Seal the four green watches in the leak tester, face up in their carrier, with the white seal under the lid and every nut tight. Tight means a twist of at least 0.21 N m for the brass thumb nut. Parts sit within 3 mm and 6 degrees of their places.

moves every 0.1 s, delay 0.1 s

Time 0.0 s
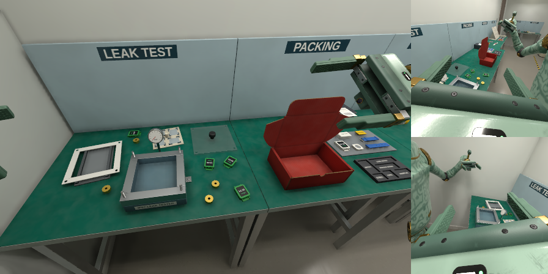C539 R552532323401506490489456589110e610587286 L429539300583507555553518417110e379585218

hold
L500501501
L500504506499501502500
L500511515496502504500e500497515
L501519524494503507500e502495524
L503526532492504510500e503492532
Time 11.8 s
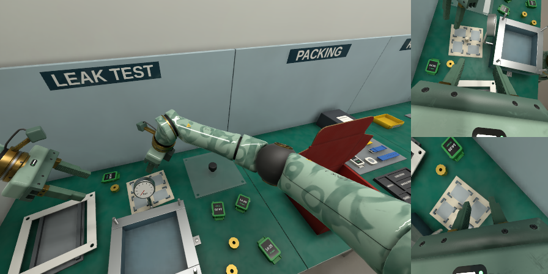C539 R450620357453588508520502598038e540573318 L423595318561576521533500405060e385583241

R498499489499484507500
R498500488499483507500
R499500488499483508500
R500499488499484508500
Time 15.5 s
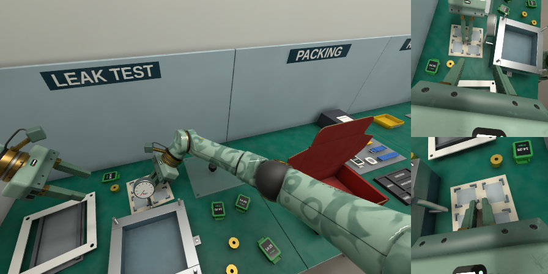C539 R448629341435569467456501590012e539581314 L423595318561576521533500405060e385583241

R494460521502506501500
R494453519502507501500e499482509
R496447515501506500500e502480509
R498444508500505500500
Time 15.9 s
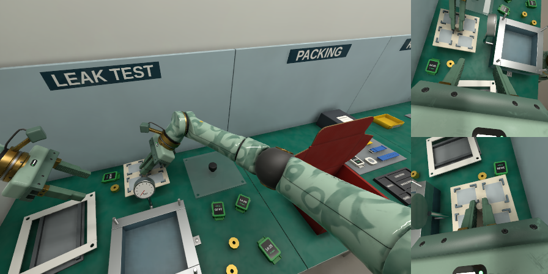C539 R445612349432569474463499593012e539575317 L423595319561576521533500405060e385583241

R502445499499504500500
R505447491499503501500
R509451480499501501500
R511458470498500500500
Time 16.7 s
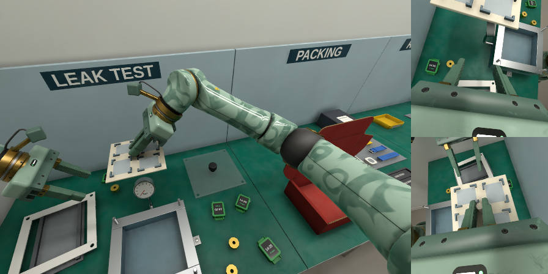C539 R453578331432569477468501595012e553566323 L423595318561576521533500405060e385583241

R519509448498497500500
R518515448498497500500
R516523450
R514529454499498500500
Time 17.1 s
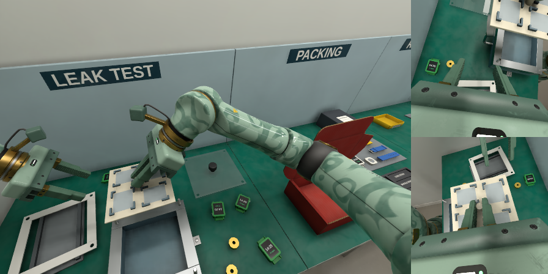C539 R461582310433569474465502594012e562573321 L423595318561576521533500405060e385583241

R511536462
R507542470500500501500e513530479
R504541480500501501500
R502536487501502501500
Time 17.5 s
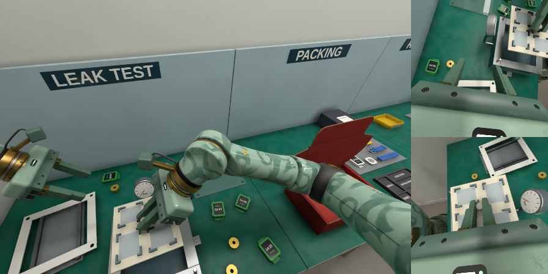C539 R464598295432569473465502594012e569584314 L423595319561576521533500405060e385583241

R501528493
R501519495
R501510498500501500500
hold
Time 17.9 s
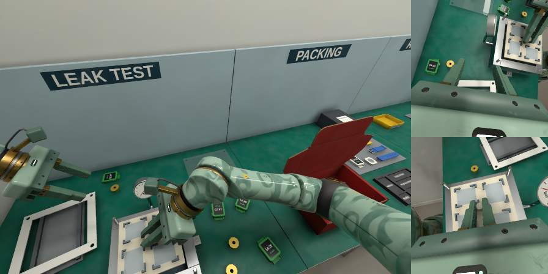C539 R465609293431568475467501594012e572591308 L423595319561576521533500405060e385583241

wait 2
R501500499
R502502498
R502504498
R502505499500501500500
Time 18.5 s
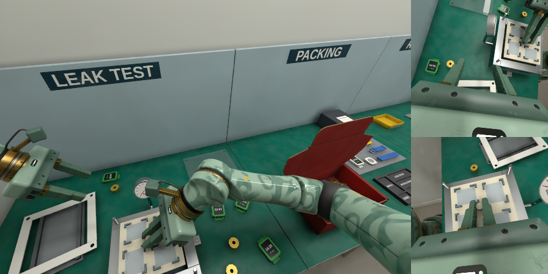C539 R465610292431568476468501595012e572592308 L423595319561576521533500405060e385583241

R501505499
R501505499
R500504500
R500503500
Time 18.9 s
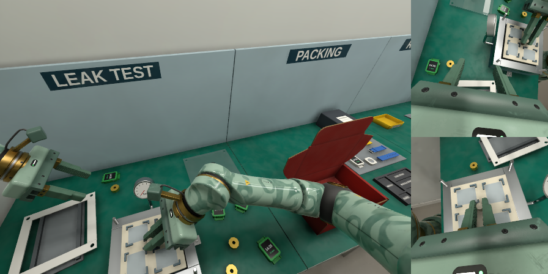C539 R466612292431568476468501595013e573593307 L423595319561576521533500405060e385583241

R500502499
R501503499
R501504499
R500505500
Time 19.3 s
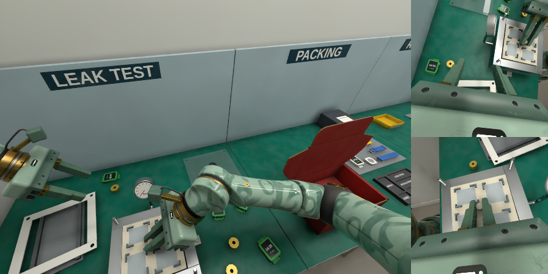C539 R466614292431568476468501595012e574593306 L423595319561576521533500405060e385583241

R500505500
R500505499
R500505499500500499500
R500505499
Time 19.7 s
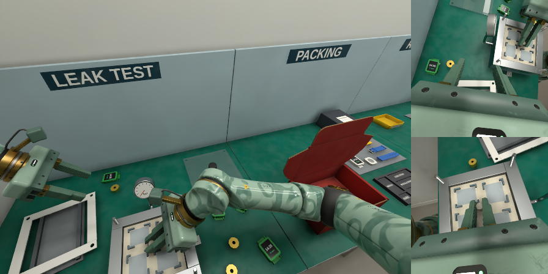C539 R466616292431568476468501595013e574594305 L423595319561576521533500405060e385583241

R500505500
R501505500
R501505500
R500505499
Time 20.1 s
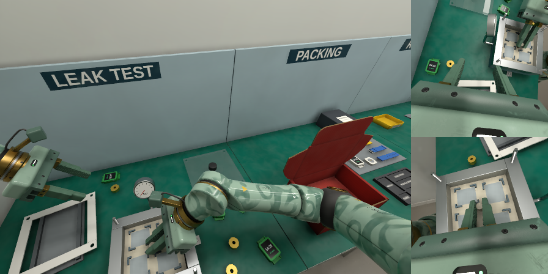C539 R466619292432569476468502595012e574595305 L423595319561576521533500405060e385583241

R500504499
R500502500
R500501500
hold
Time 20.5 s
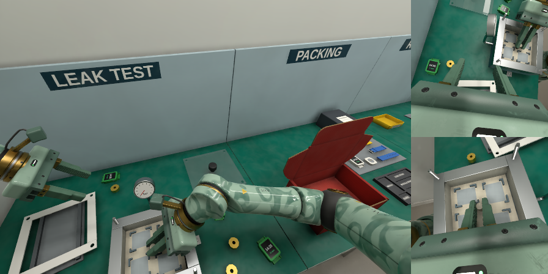C539 R466621292432569476468501595012e574595304 L423595319561576521533500405060e385583241

hold
R501499499500500500515 L501498501
L508492506
L516484512
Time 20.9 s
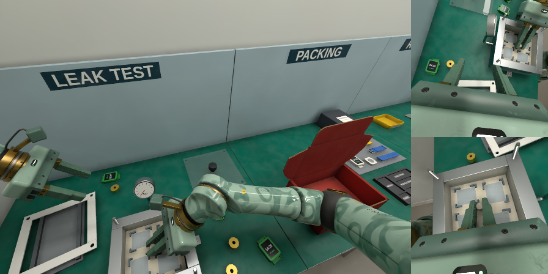C539 R465621292432569476468501595024e574596304 L423595319561576521533500405060e385583242

L524476519
R500499500 L529471523e516488534
R500494500 L531468524e519485536
R500488500 L531468524e519482534
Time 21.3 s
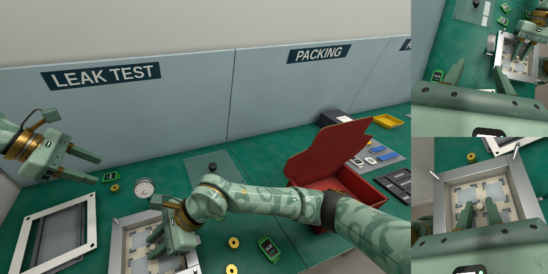C539 R466621292432569476468501595028e574596304 L432586326561577521532500405060e389579252

R500482500 L531468523e519480532
R500478499 L530470521e520480529
R500477500 L526474519501500500500e519481524
R502477501 L521478515e516483519
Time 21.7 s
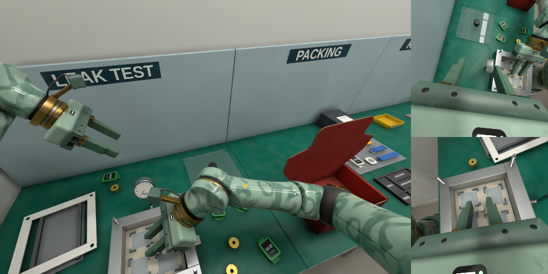C539 R466614292432569476468501595028e573593306 L445573336561577520532499405060e397570266

R509478505 L515484510e512488514
R519479511500500500532 L510489507
R528475516 L506494503
R534470519499500500500
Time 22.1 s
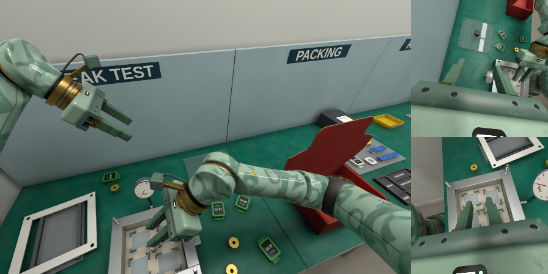C539 R469605294432569476468501595032e576588309 L452566341561576521532500405060e402565272

R536467520
R537467520
R538468520
R538468520e530478495
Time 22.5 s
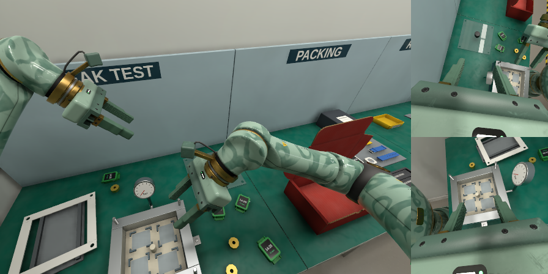C539 R484592303432569476469502595060e589579311 L452566342561576521532500405060e403564272

R539469519
R539469519500500500500
R538469519
R537470518500501500500
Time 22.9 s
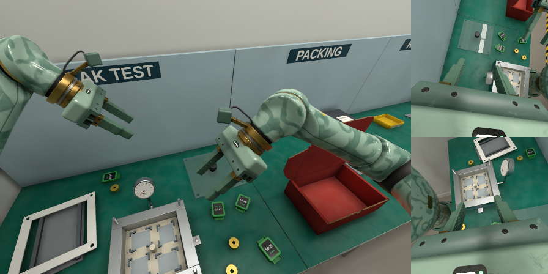C539 R500579311431569476468501595060e602569308 L452565341561576521532500405060e403564272

R533474515
R527479512501500500500
R520484509
R514489506
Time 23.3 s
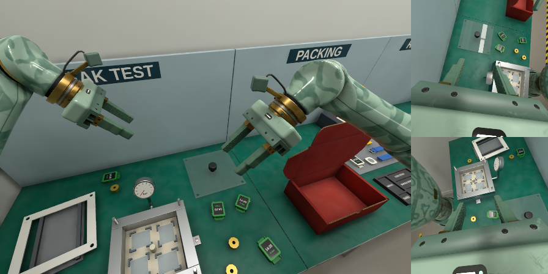C539 R514568318431569477469500595060e611560303 L452565341561576521532500405060e403564272

R507494503
hold
hold
R500500499
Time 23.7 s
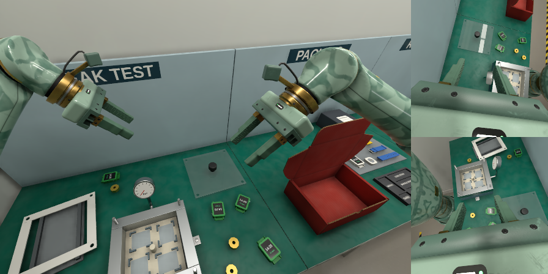C539 R518565319431569477469500595060e613558302 L452565341561576521532500405060e403564272

L500500500
R500506500e501506500 L500506500e489495498
R500514501e501513501 L500515501e478495496
R500522501499501500500e502519502 L498523501499500500500e475499496
R499526501e503522502 L499526501e478505497
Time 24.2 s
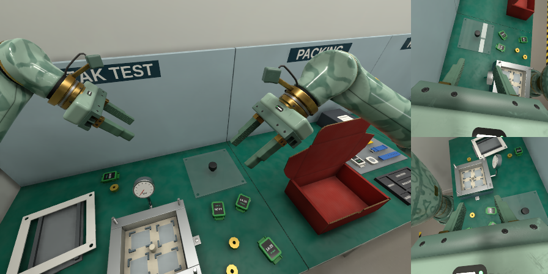C539 R518566319431569477469500595060e614558301 L452566341561577521532500405060e399561271

R500526500500500500500e503522502 L500525499e481508498
R501522498e502521502 L500521498e483508499
R500515497e502519504 L500515498e485506500
R500506498e501512504 L500506498e489499500
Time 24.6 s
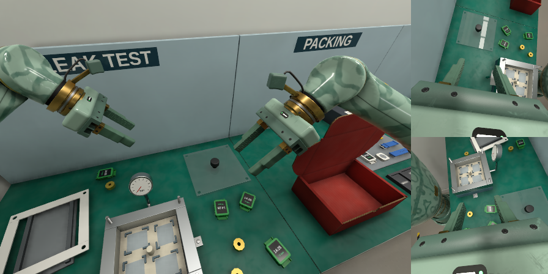C539 R519567315431569477470501595060e616558298 L454568337561577520532500405060e392554266

R501500499501500500500e500505501 L500500498e494496499
Re501500499 L501497498501500500500
hold
L500501500
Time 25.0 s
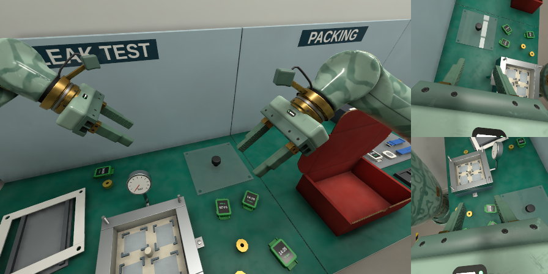C539 R520564312431569478470500595060e617557297 L455565335561577521532500405060e390550264

L499501501
L492503501500500495500
R500500499 L484506501501500490503
L476509502501499485500
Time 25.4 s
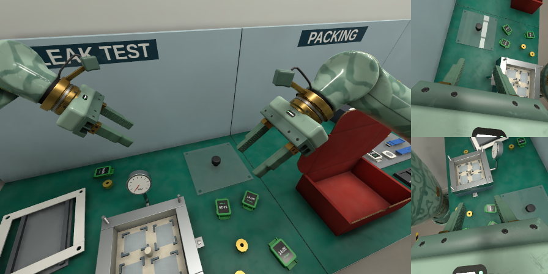C539 R520564312431569478470500595060e617557297 L453565335563575521532500405060e389551263

L473511503501499481500
L474511503501498480500
L475510504502496480500
L478508504502495481500
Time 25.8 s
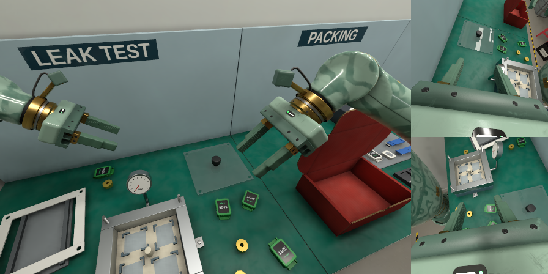C539 R520564312431569478470500595060e617557297 L443570336579557523533493406063e385561256

L479507505501494481500
L481506505501493481500
L482505505501492481500
L483504505500490482500
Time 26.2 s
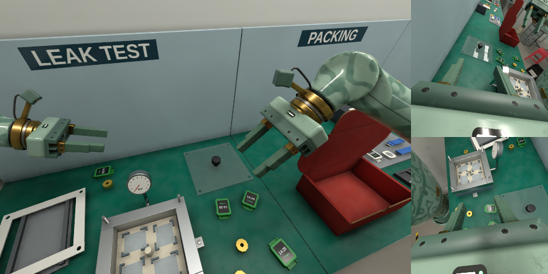C539 R520564312431569478470500595060e617557297 L434573338589533531538485409063e385571250

L485502505499490483500
L486502506499489484500
L486501506499488485500
L487500506499487485500
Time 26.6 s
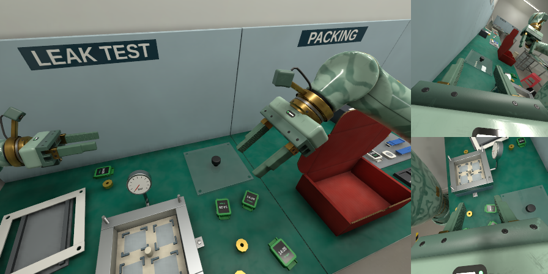C539 R520564312431569478470500595060e617557297 L427575340589510545546475415063e386580245

L488499507498486485500
L489499508497485486500
L490498509497485487500
L491498509497485488500
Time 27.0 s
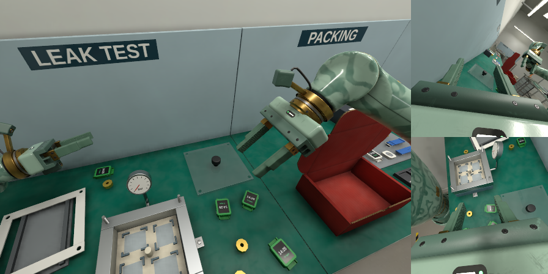C539 R520564312431569478470500595060e617557297 L421575343579494562555461426063e389588239

L492498510496484488500
L493498511496484489500
L494499511496484490500
L495501511495483490500
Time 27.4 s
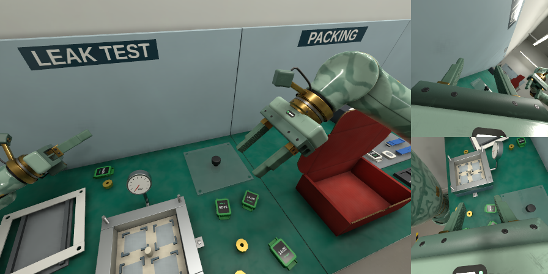C539 R520564312431569478470500595060e617557297 L418574348561486578562448442063e393595234

L495503511495482490500
L496505512496482490500
L497506512497483490500
L499511511498484489500
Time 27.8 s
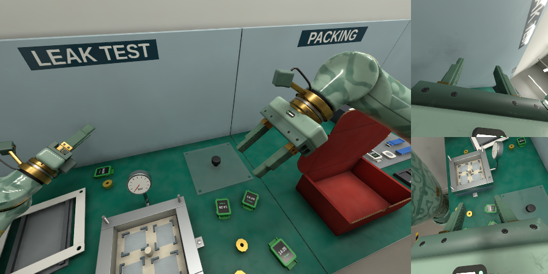C539 R520564312431569478470500595060e617557297 L415575353537484591566435462063e394597231

L498514509500484489500
L498512505500488492500e489487505
hold
hold
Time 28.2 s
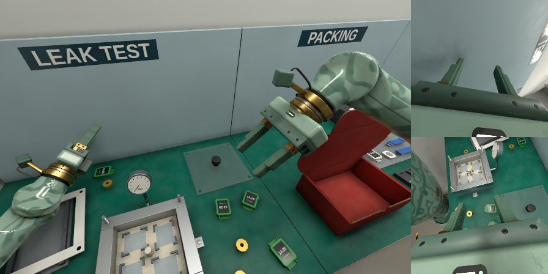C539 R520564312431569478470500595060e617557297 L415580356515481597562426476063e391594232

hold
L499506502497494496500
L498513505494488493500
L497516506490486492500
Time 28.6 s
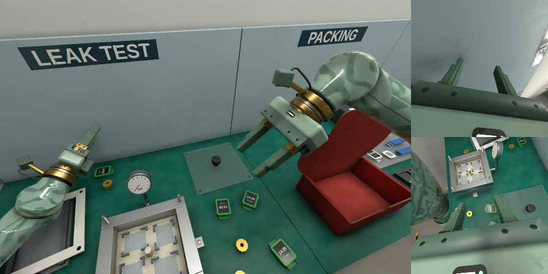C539 R520564312431569478470500595060e617557297 L415581357511482598561424479063e389592233

L497514505487487493500
L496513502485488494500
L496513500483488495500
L496513498483489496500
